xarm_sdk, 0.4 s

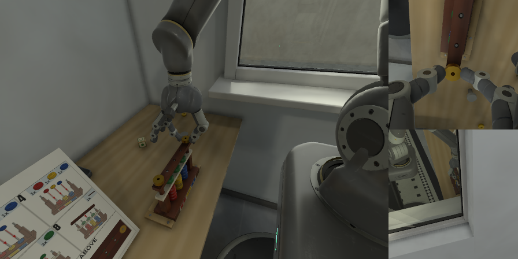R 435 -142 175, 1 0 -100, 99 14 1, 21, tips 0 -24 175, 30 95 176, 0 21 178, -30 95 176. Base. Camera 216 230 511, 36 -72 -59, -91 -42 -5
arm.set_servo_cartesian([435.1, -142.2, 174.9, 179.7, 0.0, 97.8])
arm.set_gripper_position(118)
arm.move_thumb(0.0, -24.0, 175.4)
arm.move_index(30.3, 95.2, 176.1)
arm.move_middle(0.0, 20.5, 177.5)
arm.move_ring(-30.3, 95.1, 176.3)
base.move(0.0, 0.0, 0.0)

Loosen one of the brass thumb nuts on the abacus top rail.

arm.set_servo_cartesian([435.0, -142.3, 175.5, 180.1, 0.3, 149.1])
arm.set_gripper_position(36)
arm.move_thumb(0.0, -16.7, 173.1)
arm.move_index(30.3, 94.9, 176.2)
arm.move_middle(0.0, 9.4, 173.7)
arm.move_ring(-30.3, 94.7, 176.5)
